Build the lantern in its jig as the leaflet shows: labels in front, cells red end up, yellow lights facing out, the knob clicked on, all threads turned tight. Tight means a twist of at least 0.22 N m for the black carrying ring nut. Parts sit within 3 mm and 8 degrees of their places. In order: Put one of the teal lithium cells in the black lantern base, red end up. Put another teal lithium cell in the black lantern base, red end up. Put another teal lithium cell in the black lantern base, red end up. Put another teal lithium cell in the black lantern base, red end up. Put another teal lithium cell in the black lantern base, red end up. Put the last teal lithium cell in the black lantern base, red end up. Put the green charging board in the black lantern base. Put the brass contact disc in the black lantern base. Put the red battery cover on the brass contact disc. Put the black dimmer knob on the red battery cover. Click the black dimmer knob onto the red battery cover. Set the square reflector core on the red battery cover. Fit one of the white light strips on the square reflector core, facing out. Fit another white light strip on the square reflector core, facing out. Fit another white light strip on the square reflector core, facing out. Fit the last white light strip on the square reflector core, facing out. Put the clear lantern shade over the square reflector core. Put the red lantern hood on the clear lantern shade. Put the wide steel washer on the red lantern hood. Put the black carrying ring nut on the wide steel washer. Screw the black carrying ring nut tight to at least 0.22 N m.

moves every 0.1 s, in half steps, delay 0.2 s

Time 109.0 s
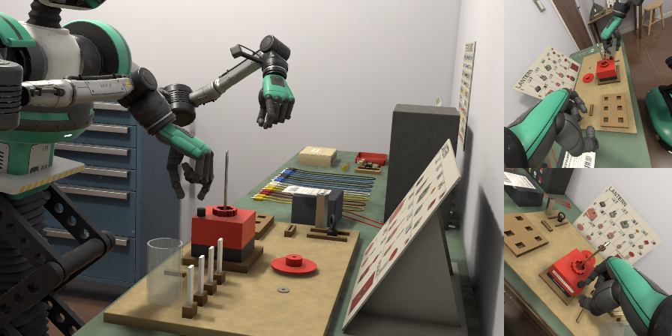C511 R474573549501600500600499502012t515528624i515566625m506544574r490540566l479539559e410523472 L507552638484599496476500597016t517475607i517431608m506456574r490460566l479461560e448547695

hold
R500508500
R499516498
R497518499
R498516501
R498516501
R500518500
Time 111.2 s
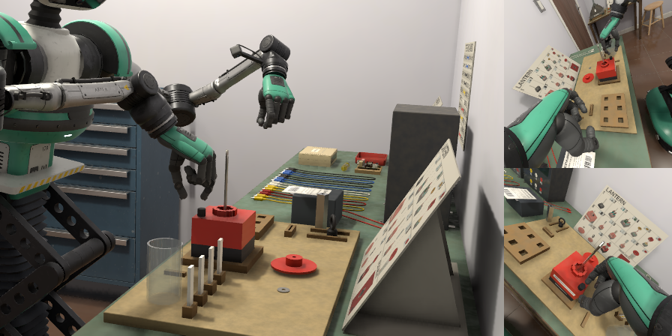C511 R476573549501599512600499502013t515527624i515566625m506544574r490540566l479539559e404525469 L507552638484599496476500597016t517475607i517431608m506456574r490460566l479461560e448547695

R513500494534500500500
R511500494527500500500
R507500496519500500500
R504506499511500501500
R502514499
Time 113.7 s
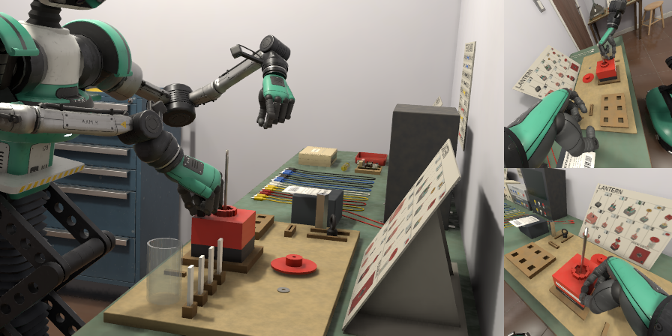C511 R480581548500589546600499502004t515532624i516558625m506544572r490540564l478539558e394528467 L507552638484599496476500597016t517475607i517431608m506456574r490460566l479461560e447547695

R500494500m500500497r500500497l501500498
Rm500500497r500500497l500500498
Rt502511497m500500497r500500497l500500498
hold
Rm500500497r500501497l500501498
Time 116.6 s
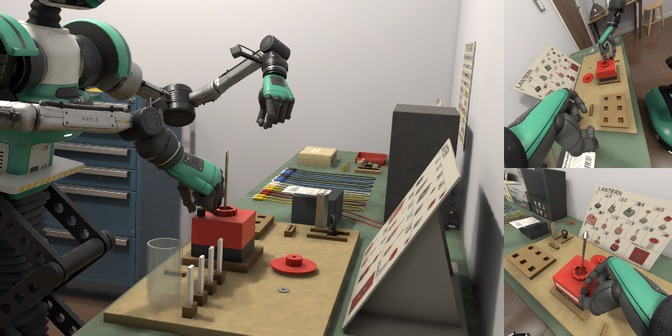C511 R480579548500589546600499502012t515528624i515566626m506544571r490541562l478540557e394527467 L507552638484599496476500597016t517475607i517431608m506456574r490460566l479461560e447547695

R494480502490500501500m500500502r500500502l501500501
R491494505479500500500m500500502r500500502
R487498506470500499500
R485496507466500498500
R485496507466500498500e539490510
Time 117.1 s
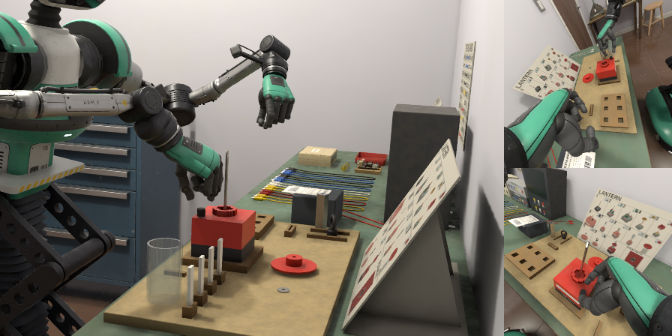C511 R479573548500593537600500502012t515528624i515566626m506543573r490540565l479539559e396525467 L507552638484599496476500597016t517475607i517431608m506456574r490460566l479461560e447547695

R485498507464500499500
R485498507465498501500
R489498506468498500500
R491496505477500499500
R492498502485500499500
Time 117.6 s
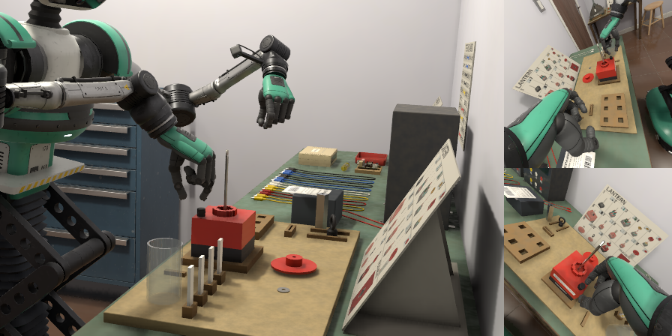C511 R475573549500600508600499502012t515528624i515566626m506543574r490540566l479539559e405524470 L507552638484599496476500597016t517475607i517431608m506456574r490460566l479461560e448547695

hold
R500500500498500501500
hold
hold
hold
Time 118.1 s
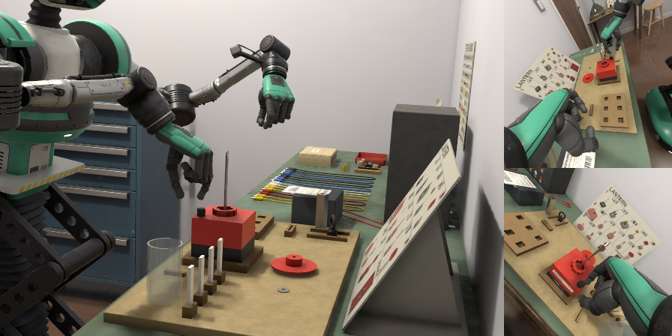C511 R474573549501600499600499502012t515528624i515566626m506543574r490540566l479539559e410523472 L507552638484599496476500597016t517475607i517431608m506456574r490460566l479461560e448547695

hold
hold
R498500501
R498502501
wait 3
R500508500
R498518501
R498520501
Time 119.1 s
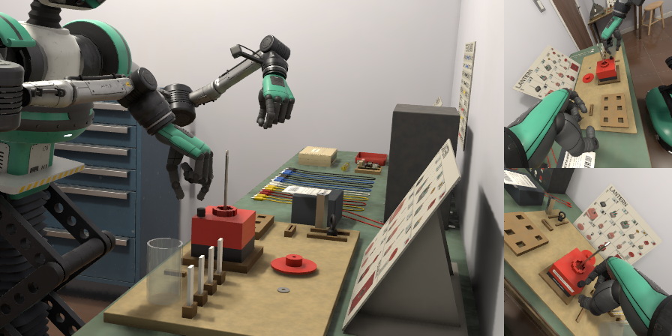C511 R474573549501600499600499502012t515528624i515566626m506543574r490540566l479539559e410524472 L507552638484599496476500597016t517475607i517431608m506456574r490460566l479461560e448547695

R500516500
R500516500
R500518500
R497526499
R497534499
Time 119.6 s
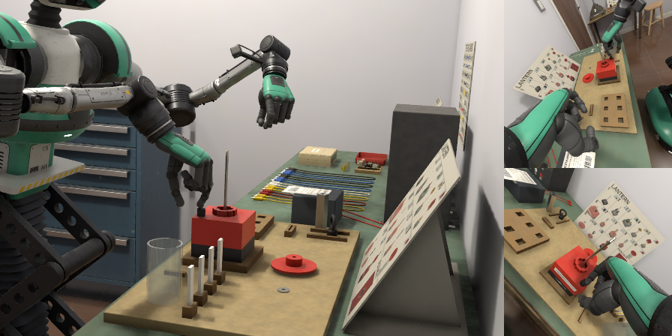C511 R474577549502600499600498502012t515528624i515565625m506543574r490540566l479539559e410525472 L507552638484599496476500597016t517475607i517431608m506456574r490460566l479461560e448547695

R495534497
R493530498i499504501
R493518498i499505502
R493504498i499505502
R495486497i499505502e504484501
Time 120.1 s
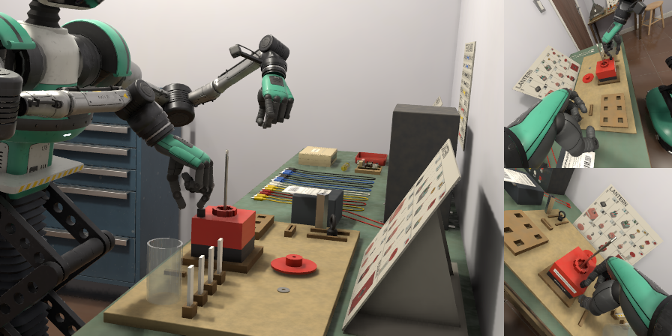C511 R475578549505600500600495502010t515528624i515563624m506543574r490540566l479539559e410526472 L506552638484599496476500597016t517475607i517431608m506456574r490460566l479461560e447547695

R497472499502500506500
R504472499507500502500i500501500
R506486498515500501500i500498499
R511498494524500503500
R513500494532500502500
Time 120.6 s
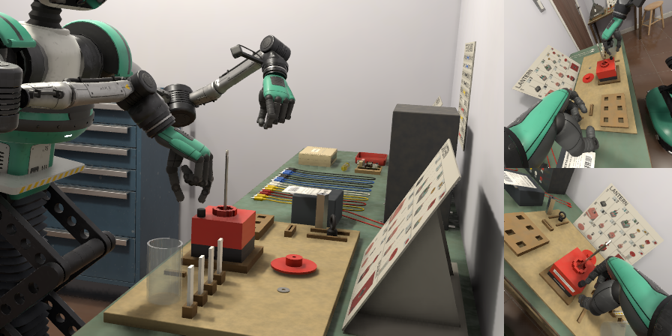C511 R474574549501600501600499502013t515528624i515568626m506544574r490540566l479539559e409524471 L507552638484599496476500597016t517475607i517431608m506456574r490460566l479461560e448547695

R515500493536500501500
R513500494535500499500
R513500494535500499500
R513500494534500500500
R513500494528500502500
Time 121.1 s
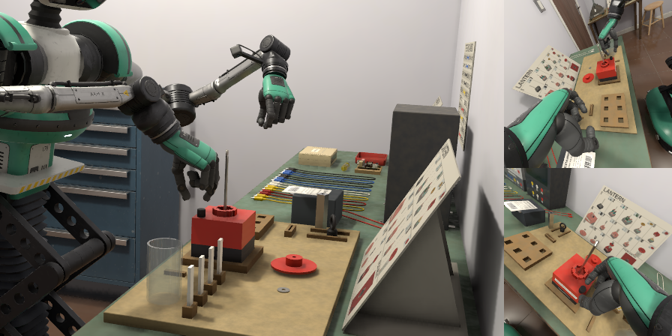C511 R477574549500596527600500502012t515528624i515566625m506544574r490540566l479539559e400525468 L507552638484599496476500597016t517475607i517431608m506456574r490460566l479461560e448547695

R509502495519502500500
R504506499510500499500
R500514500
R500524500
R500532500
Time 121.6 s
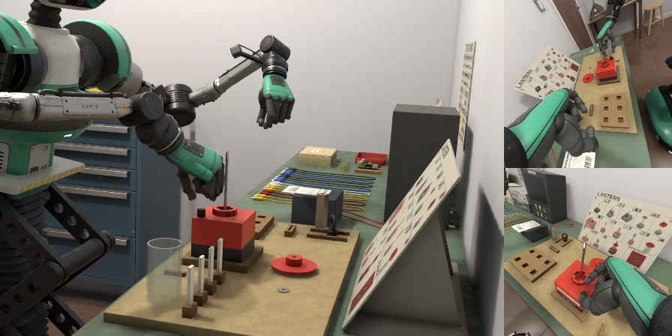C511 R480574548500589546600499502012t515528624i515566625m506544574r490540566l479539559e394526466 L507552638484599496476500597016t517475607i517431608m506456574r490460566l479461560e448547695

R500532500
R498524501
R498514501
hold
hold
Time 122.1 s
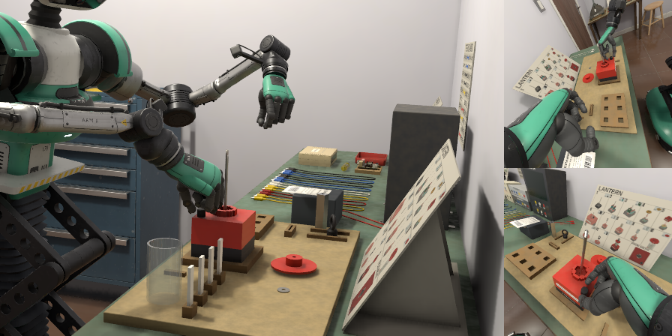C511 R480580548500589546600499503012t515528624i515566625m506544574r490540566l479539559e394528467 L507552638484599496476500597016t517475607i517431608m506456574r490460566l479461560e448547695

Rt500502500i500498500
Rt500504500i500496500
Rt500504500
Rt500504500i501495500
Rt500504500i501495500
Rt500499500i501495500
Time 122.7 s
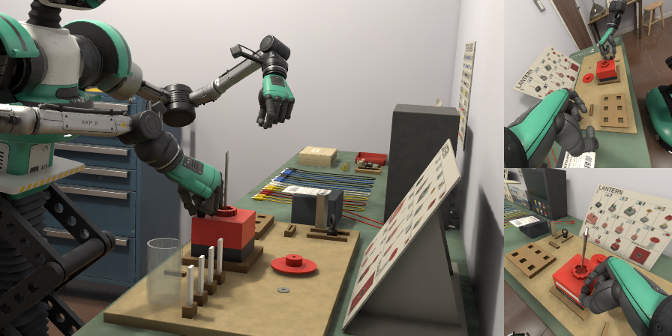C511 R480581548500589546600499502008t515531624i515563625m506543574r490540566l479539559e394528467 L507552638484599496476500597016t517475607i517431608m506456574r490460566l479461560e448547695

Ri500497500
Rt500505499i500496499
R500500500t501510498i501492497m500500497r500500498l500500498
Rt501513497i502489496r500500497
Rt501510497i501491497m500500497l501500497
R500496500t500506498i500495498m500500497r500500497
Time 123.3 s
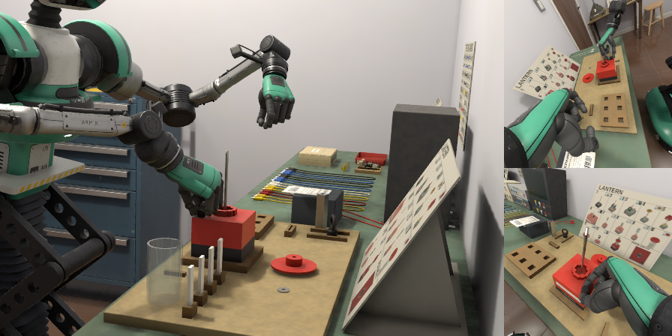C511 R480581548500589546600499503004t515532624i516559625m506544573r490540565l479539559e394528467 L507552638484599496476500597016t517475607i517431608m506456574r490460566l479461560e448547695

R500494500t500505499i500496499m500500497r500500497l501500498
R500494500m500500497l500500498
Rm500500497r500501498l500501498
Ri501495498
hold
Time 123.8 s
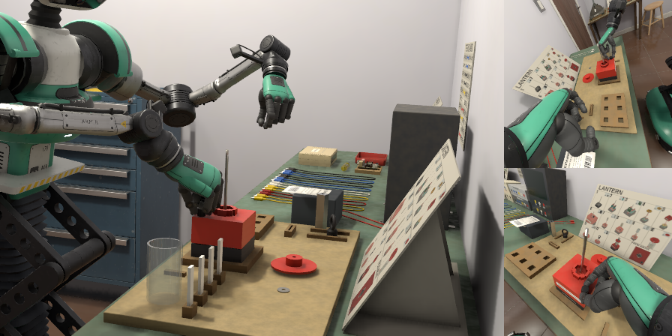C511 R480581548500589546600499502004t515533625i516559626m507544568r490540561l479539555e394528467 L507552638484599496476500597016t517475607i517431608m506456574r490460566l479461560e448547695

hold
hold
R500502500
R500504500
hold
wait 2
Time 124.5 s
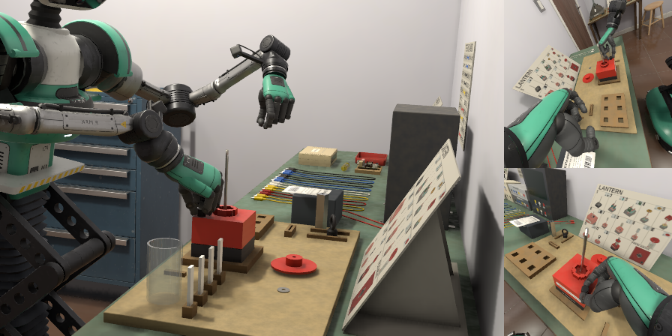C511 R480581548500589546600499503004t515533625i516559625m507544566r490541560l479540554e394528467 L507552638484599496476500597016t517475607i517431608m506456574r490460566l479461560e448547695

Lt500500501i500499502m500500501
Lt501506508i500492510m499499512
Lt500519516i501478516m498486535
Lt500530515i504469513m499463546
Lt500528508i505477506m501443536
Lt499518501i506490501m502454516
Lt498508499i504495499m501472502
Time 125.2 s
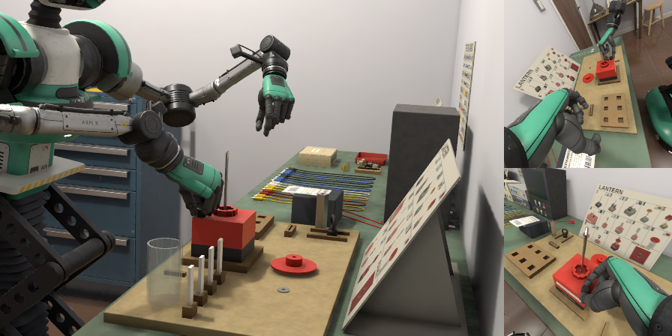C511 R480581548500589546600499502004t515533625i516559625m507544566r490541560l479540554e394528467 L507552638484599496476500597053t517493622i518408625m505443610r490460566l479461560e448547695

Lt498503499i502497499
Lm500496499
hold
Rt500502499i500498499 L505504496500498500500t500491501i500505501m500506500
Rt499500500i500499500 L518510492499490504500t500485501i500511501m500511500
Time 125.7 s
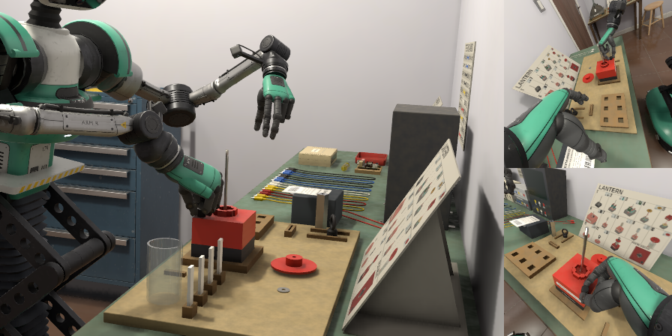C511 R480581548500589546600499502004t515533625i516559625m507544566r490541560l479540554e394528467 L507552638484599496476500597096t515512623i524394624m506394625r490460566l479461560e448547695

R500498500t500499500i500501500 L533520485496482508500t500485501i500514501m500512500
R500496500t500498500i500502500 L545530477495474510500t500488500i500511500m500512500
R499484496t501498500i500502500 L552536473493470511500t499487500i500511500m500512500
R497464490500498500500t501497500i500503500 L556536471494468513500t500486500i500511500m500512500
R494454468496490499500t500497500i499504500m500500502r500500502l500500502 L557536473493468511500t500487500i500511500m500512500
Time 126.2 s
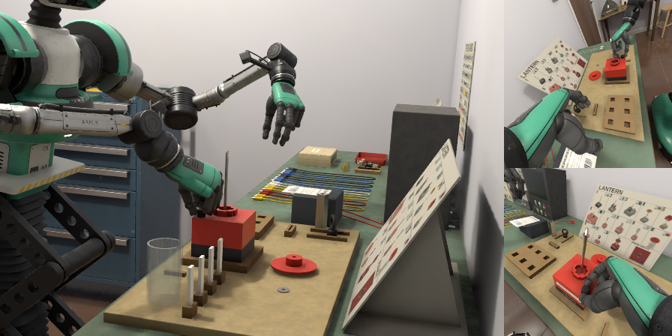C511 R480581548500589546600499502007t514531625i516561625m507544566r490541560l479540554e394528467 L514557634479597491463501593069t515494624i524411626m506409625r490460566l479461560e450548692

R488456437491476499500t500498500m500501503r500499504l500499502 L555536474495468510500t500490500i500511500m500512500
R483462409489468497500m500501504r500499505l500498503 L555536474492468509500t500502500i500501500m500501500
R481462397489464497500i500501500m500501503r500499503l500499503 L556536471492468509500t500497499i500503499m500502499r500500499l500500499
R481464397487464498500r500500502 L556538471490468509500t500500499i500504500m500502500r500499500l501500500
R481464397489462497500m499500502 L557536473490468509500t500496500m500504500
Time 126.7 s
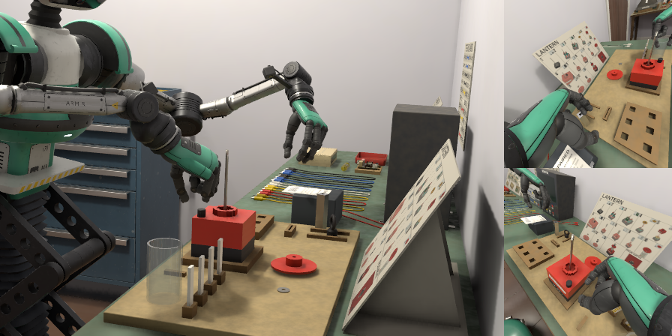C511 R478572537495591541599498515012t515528625i515565625m507544569r490540563l479539556e386523465 L526565628473594480442501581040t515479625i524425626m506425625r490460566l479461560e454552685

R479466397488462495500r500500501l500500501 L555540474490468509500i500504500m500504500r500500501
R479468397488464495500m500500502 L553542475492468507500t500500501i500501499m501500500
R479468397488464495500 L544544480493474504500t500495499i500503499m500502499r500500499l500500499
R481466395487464494500m500500501l501500501 L525544488497484503500t500499500i500500501m500499500r500500499l499500500
R479466395487464494500m500499501 L511536494498492501500t500496499i500502500m500502500
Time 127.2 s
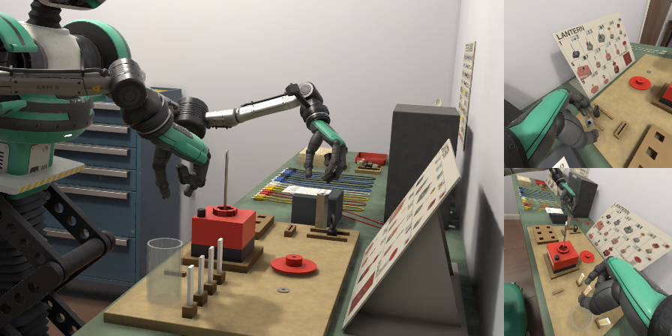C511 R472562508488596526588498547013t515528625i515566625m506545572r490540566l478539559e376519464 L541576620472589463421500561035t515478625i524429625m506427625r490460566l479461560e458554676

R479468397487464494500 Lt500493499i500504500m500504500r500500497l500500498
R481472409490468495500m500499501 Lt500501500i500500499m500499500r500500501l501500500
R485478429492474496500 Lt500504501i500498501m500500501
R490486455495484497500 Li500497501
R495494478496492499500 Li500499500
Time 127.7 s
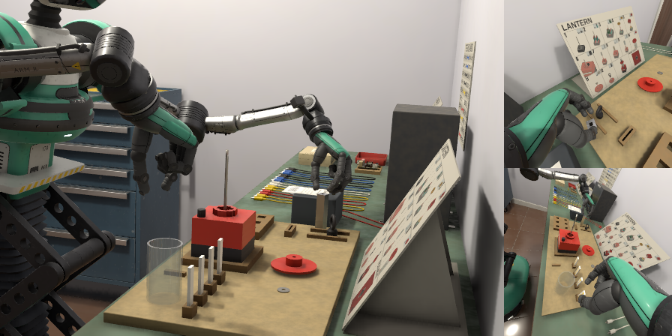C511 R467555483488598513571499571012t515528625i515566625m506543574r490540566l479539560e376518464 L544581618474588461418501557028t515473624i524432625m506429625r490460565l479461559e458556674

R498498494498498501500 Lm500501500
hold
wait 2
L501522502
L499542503
L498550501
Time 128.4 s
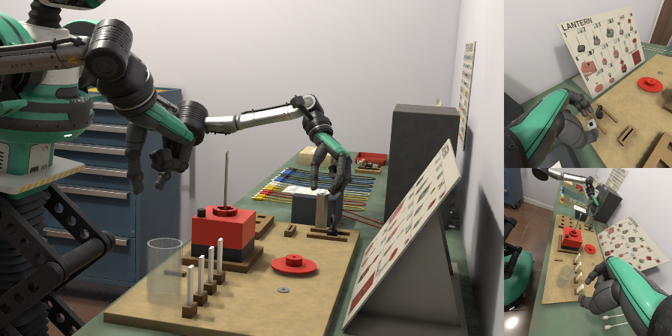C511 R466554479488599511567500574012t515528625i515566625m506543574r490540566l479539560e377518464 L544581618474588461418501557032t515477625i524430625m506429626r490460566l479461559e458556674

L500538500
L500524500
hold
L500500500500500500500
hold
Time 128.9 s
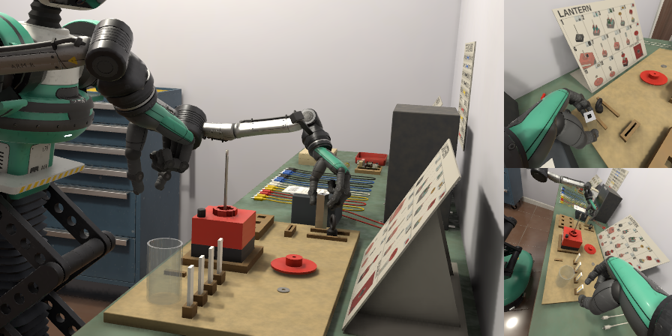C511 R466554479488599511567500574012t515528625i515566625m506543574r490540566l479539560e377518464 L544591619474588461418501557032t515477625i524430625m506429626r490460566l479461559e457559673

hold
Lt500494500i500504500m500506500
hold
Lt500494500i500504500m500506500
Lt500495500i500504501m500506500
Lt500496500i500504500m500506500
Li500505500m500501500
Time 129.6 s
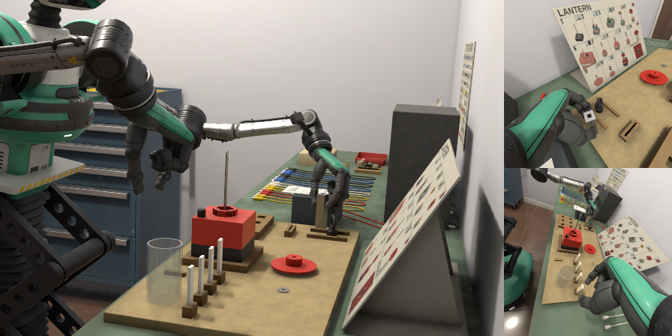C511 R466554479488599511567500574012t515528625i515566625m506543574r490540566l479539560e377518464 L544591619474588461418501557022t515471625i524434625m506435626r490460566l479461559e457559673

Lt500500499i500506499m500500499
Lt500497499i500501500m500503499
Lt501490498i499503499m500507498r500500499l500500499
Lt501482495i499505498m500509497r500500497l500500497
Lt502480494i499508497m499510496
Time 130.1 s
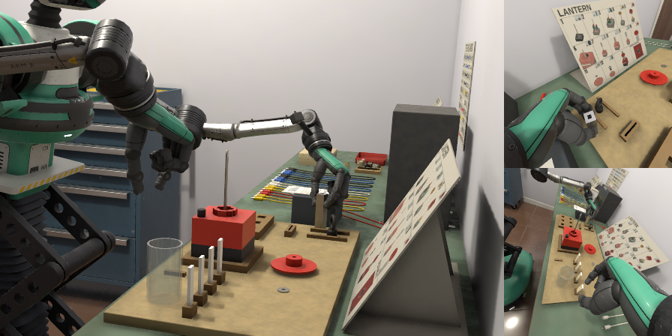C511 R466554479488599511567500574012t515528625i515566625m506543574r490540566l479539560e377518464 L544591619474588461418501557018t515471625i524439626m506438626r490460566l479461559e457559673

Lr500500497l501500497
L497488499r500500497l501499498
L495468497r500500497l501499498
L485444486500498500500r500500497l500500498
L471428467500494500500
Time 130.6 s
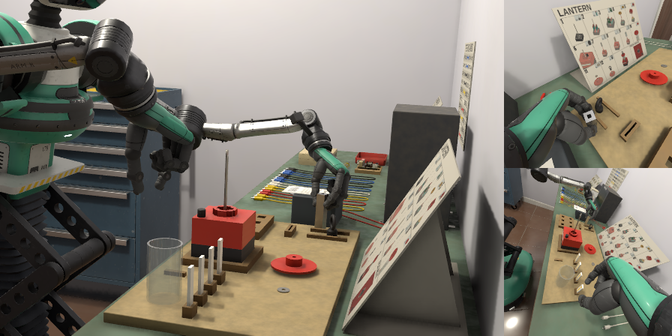C511 R466554479488599511567500574012t515528625i515566625m506543574r490540566l479539560e377518464 L544590619474588461418500557015t515469625i524438625m506439626r490460562l479461556e457559673

L455420452500492500500t501481494r500499497l500500498
L447414441500490500500
L445412440500490500500
L445410440498490501500r499499498l500499499
L445410440499492503500
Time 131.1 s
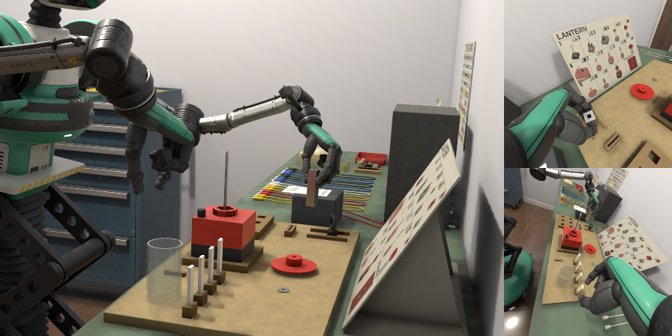C511 R466554479488599511567500574012t515528625i515566625m506543574r490540566l479539560e377518464 L536573610476588460415501552015t515469625i524438625m506439626r491459558l479460553e455558677

L444412438499492503500
L441418435500490500500r500498499l500499499
L437424430500488500500
L434432425500488500500
L430440422500488500500
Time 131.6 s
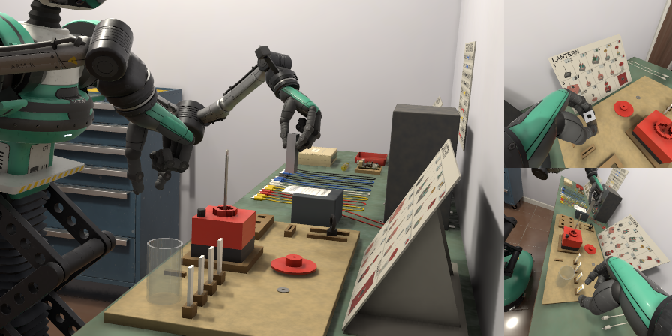C511 R466554479488599511567500574012t515528625i515566625m506543574r490540566l479539560e377518464 L522552595480588458410500544015t515469625i524438625m506439626r490458556l478459551e458556675

L425452419500488500500
L422462416501486502500
L422468414499486503500
L422472414500486500500e526480431
L432480425500488500500
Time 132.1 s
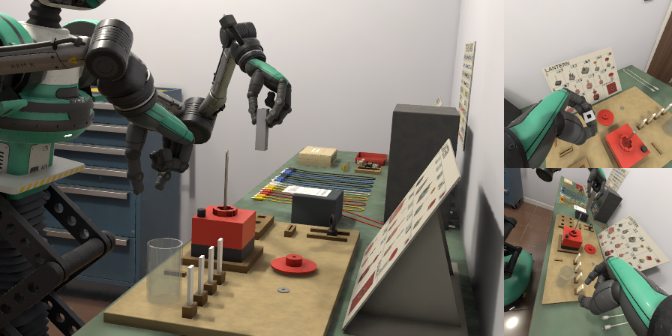C511 R466554479488599511567500574012t515528625i515566625m506543574r490540566l479539560e377518464 L505538575485589456406500533015t515469625i524438625m506439626r490457556l478458551e465553663

L451494445500492500500
L471502467
L487502487500498500500
hold
hold
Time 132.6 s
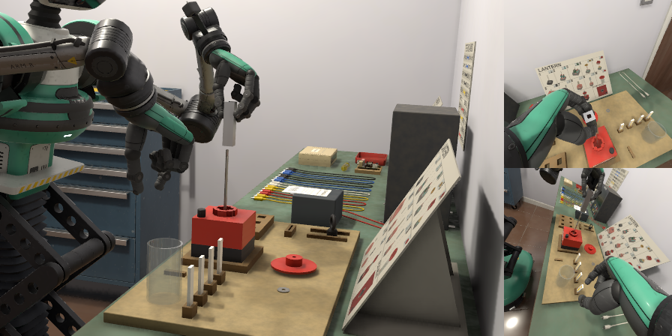C511 R466554479488599511567500574012t515528625i515566625m506543574r490540566l479539560e377518464 L491535558489589455403500524015t515469625i524438625m506439626r490457556l478458551e469550650

hold
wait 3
L500504500502502499500
L502508499504504499500m500511495
L502510499
L500506500
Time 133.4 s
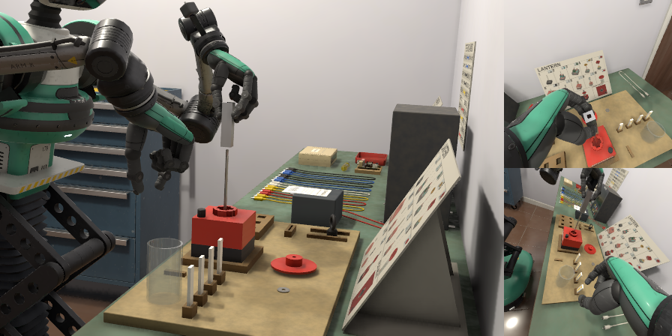C511 R466554479488599511567500574012t515528625i515566625m506543574r490540566l479539560e377518464 L490535558489589456403500525015t515469625i524438625m506439626r490457556l478458551e469550649

L498506501
L498506501
L500506500
hold
hold
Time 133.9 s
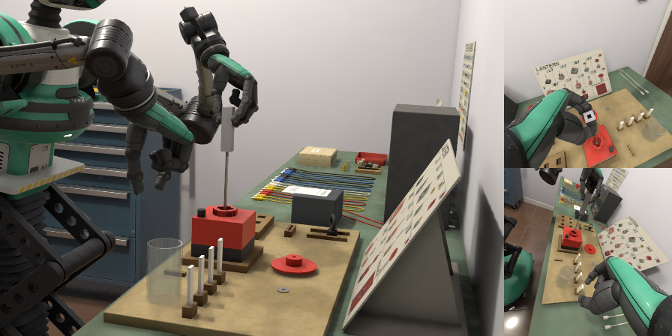C511 R466554479488599511567500574012t515528625i515566625m506543574r490540566l479539560e377518464 L490537558489589457403500525015t515469625i524439625m507439626r490457556l478458551e468551650

hold
L500520500
L500544500
L498568501
L499576503
L501582502
